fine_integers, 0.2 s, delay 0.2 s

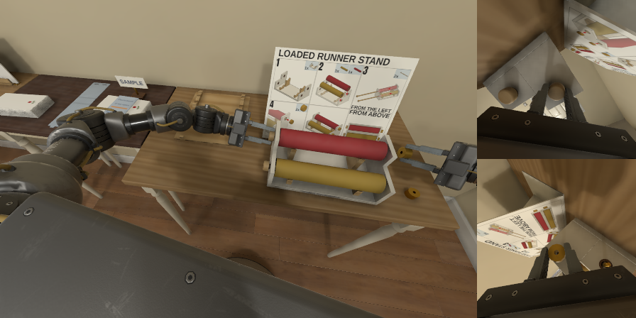R 580 -341 106, 48 79 -39, -56 -7 -82, 30. L 534 56 95, 11 -98 -14, 68 -3 73, 31. Base. Camera 120 23 527, 56 18 -81, 31 -95 0
57964,-34052,10553,-17292,9558,-545,2968,53436,5648,9486,15807,7161,-4589,3114,0,0,0

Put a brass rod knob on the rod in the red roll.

58146,-32862,9436,-17273,9570,-589,42,53425,5645,9498,15801,7155,-4584,2542,0,-2,0
